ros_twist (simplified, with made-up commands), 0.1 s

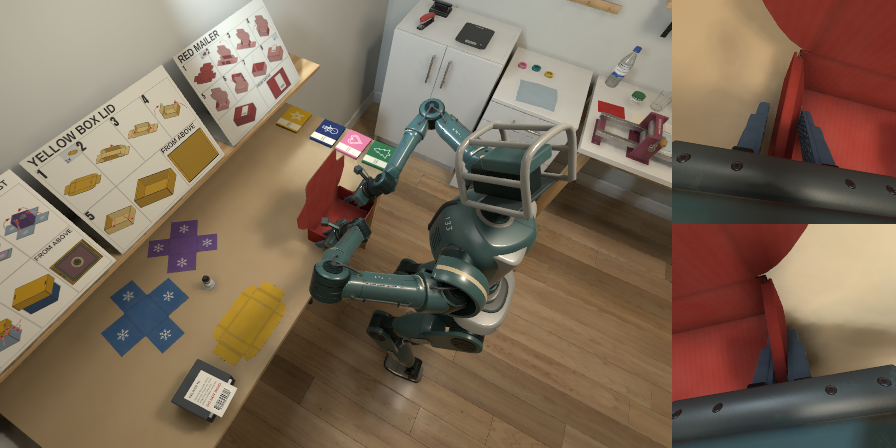R 481 -101 826, 60 0 -80, 1 -100 0, 9. L 473 117 836, 61 0 -79, 2 -100 2, 34. Base. Camera 168 716 1957, 22 -51 -83, -88 -48 6

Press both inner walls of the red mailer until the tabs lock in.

right_twist: {linear: {x: 0.000, y: 0.000, z: 0.000}, angular: {x: 0.00, y: 0.00, z: 0.00}}
right_gripper: {position: 0.000}
left_twist: {linear: {x: 0.007, y: 0.003, z: 0.003}, angular: {x: -0.04, y: 0.02, z: 0.07}}
left_gripper: {position: 0.000}
cmd_vel: {linear: {x: 0.000, y: 0.000}, angular: {z: 0.00}}
